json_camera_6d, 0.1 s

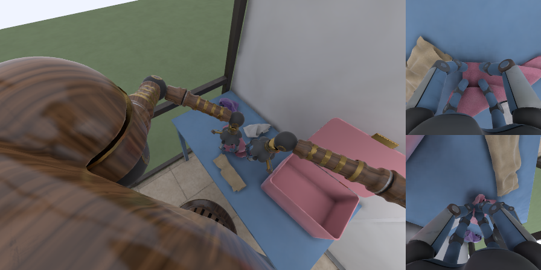R 277 106 839, -17 28 94, -74 -67 7, 4, tips 0 -10 180, 13 3 179, 2 13 180, -12 -1 182. L 168 72 971, 0 53 85, -59 -69 42, 44, tips 0 31 179, 32 0 179, 0 -32 179, -32 0 179. Base. Head 35 58. Camera 1685, 0 -53 -85
{"right": {"position": [0.277, 0.106, 0.839], "rotation": [-0.654, 0.683, -0.326, -0.737, -0.673, 0.067], "gripper": 0.004, "thumb": [0.000, -0.010, 0.180], "index": [0.013, 0.003, 0.179], "middle": [0.002, 0.013, 0.180], "ring": [-0.012, -0.001, 0.182]}, "left": {"position": [0.168, 0.072, 0.971], "rotation": [-0.807, 0.501, -0.314, -0.591, -0.686, 0.425], "gripper": 0.044, "thumb": [0.000, 0.031, 0.179], "index": [0.032, 0.000, 0.179], "middle": [0.000, -0.032, 0.179], "ring": [-0.032, 0.000, 0.179]}, "base": [0.000, 0.000, 0.000], "head": [0.612, 1.012]}

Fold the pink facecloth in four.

{"right": {"position": [0.277, 0.106, 0.839], "rotation": [-0.654, 0.683, -0.326, -0.736, -0.673, 0.067], "gripper": 0.000, "thumb": [0.000, 0.001, 0.174], "index": [0.000, 0.000, 0.173], "middle": [0.000, -0.002, 0.172], "ring": [0.006, 0.000, 0.171]}, "left": {"position": [0.168, 0.076, 0.977], "rotation": [-0.807, 0.501, -0.313, -0.591, -0.686, 0.425], "gripper": 0.044, "thumb": [0.000, 0.032, 0.179], "index": [0.031, 0.000, 0.180], "middle": [0.000, -0.032, 0.179], "ring": [-0.032, 0.000, 0.179]}, "base": [0.000, 0.000, 0.000], "head": [0.611, 1.012]}
